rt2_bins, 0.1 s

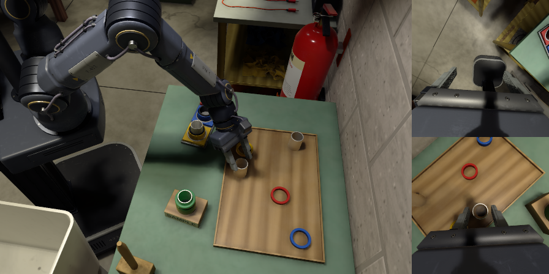R 476 -469 76, 15 -48 -86, -96 -30 0, 50. L 416 158 243, 0 0 -100, 0 -100 0, 110. Base. Camera 168 -881 870, 25 54 -80, 90 -43 -1

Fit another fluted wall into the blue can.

0 128 128 123 128 128 128 140 128 128 128 128 128 128 0 128 128 128
